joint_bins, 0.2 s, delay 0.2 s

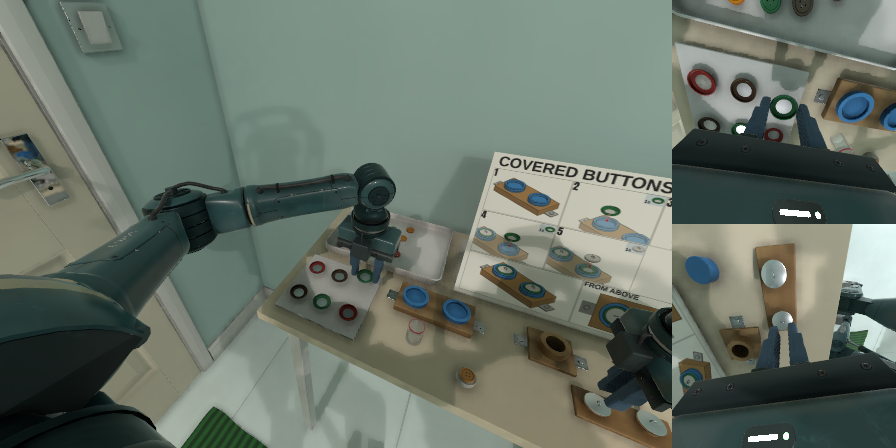R joints 79 52 -86 107 82 -87 135, 441 -226 60, 0 0 -100, -98 -18 0, 13. L joints 70 37 -73 93 74 -95 53, 495 177 52, 1 0 -100, 1 -100 0, 37. Torso joints 326. Base. Camera 106 41 488, 70 37 -60, 47 -88 0

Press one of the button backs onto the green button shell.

126 128 126 128 123 132 98 29 131 104 127 114 125 126 137 78 128 128 128 128
